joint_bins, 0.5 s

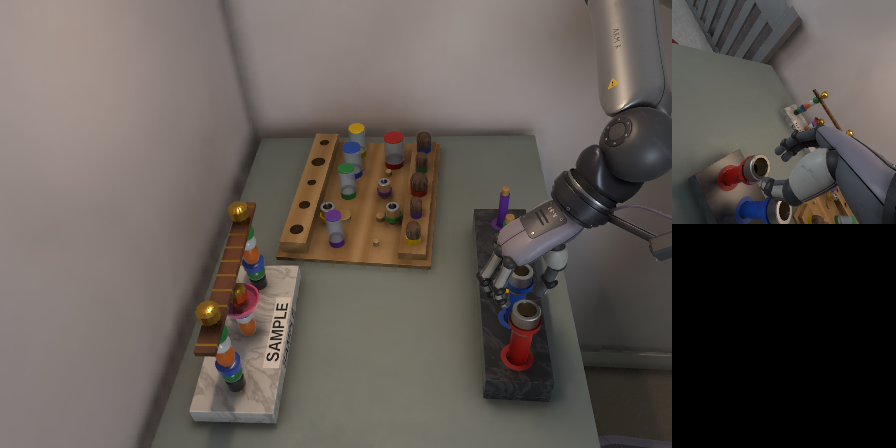R joints 122 32 68 131 -112 -64 88, 401 37 161, 0 0 -100, 95 32 0, 32, tips 13 18 104, 20 61 105, 6 63 105, -8 34 55. Torso joints 732. Base. Camera 475 486 687, 21 -70 -68, -98 -19 -10

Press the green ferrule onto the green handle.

126 165 107 107 121 118 125 102 128 127 128 128 129 128 128 128 128 128 128 128 127 128 128 128
